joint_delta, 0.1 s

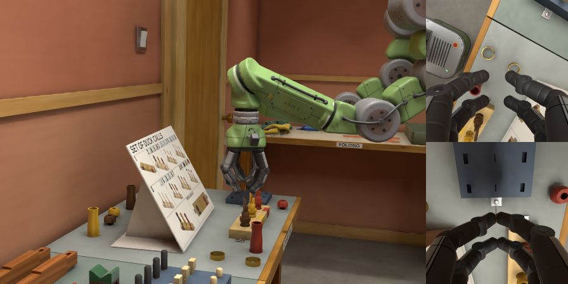R joints -3 3 38 58 138 122 -38, 538 -171 922, 1 0 -100, -100 0 -1, 0, tips 18 -7 146, 18 6 147, -18 6 147, -18 -6 146. L joints 15 -19 61 72 119 149 -51, 447 296 1007, 0 0 -100, 91 42 0, 19, tips 19 17 146, 18 -18 147, -18 -18 146, -18 17 146. Torso joints 848. Base. Camera 205 1490 1301, 26 -95 -15, -96 -26 3

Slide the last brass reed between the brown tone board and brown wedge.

R435483522524470530540501t500504498i500493497m500493497r500507497 L500500500500500500500501t500500500i500500500m500500499r500499500 B500500500
